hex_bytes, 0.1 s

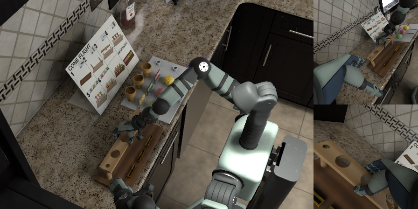R -118 1384 862, -12 96 -26, -92 -1 39, 51, tips 12 8 105, 17 71 105, 3 71 105, -10 71 102. L -78 1248 577, 29 91 29, 71 0 -70, 81, tips 13 10 103, 18 -89 104, 3 -90 105, -11 -90 102. Base. Camera 1506, 2 79 61, 100 -2 0

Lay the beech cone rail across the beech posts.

7F77FA8168008008008E8800800800800800800800800800800800800800800800800800800000800800800800800800800800800800800800800800800
